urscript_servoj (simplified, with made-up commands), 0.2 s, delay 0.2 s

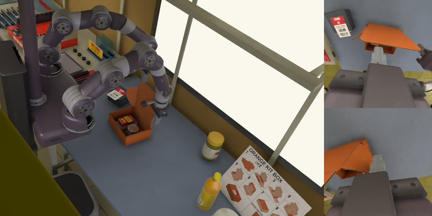R joints -4 51 7 94 1 27 8, 497 -158 190, 1 1 -100, -9 -100 -1, 0. L joints -19 25 41 58 0 56 20, 510 36 318, 1 0 -100, 1 -100 0, 0. Torso joints 770. Base. Camera -300 -1107 1358, 49 58 -65, 84 -52 17
right: servoj([-0.0685, 0.8972, 0.1272, 1.6389, 0.0105, 0.4669, 0.1472])
right: rq_move(255)
left: servoj([-0.3304, 0.4359, 0.7162, 1.0071, -0.0070, 0.9728, 0.3456])
left: rq_move(255)
set_torso([0.770])
set_base([0.000, 0.000, 0.0000])

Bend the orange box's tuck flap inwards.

right: servoj([-0.0701, 0.8951, 0.1293, 1.6429, 0.0088, 0.4608, 0.1501])
left: servoj([-0.3404, 0.5563, 0.5383, 1.0652, 0.0018, 0.9712, 0.3575])
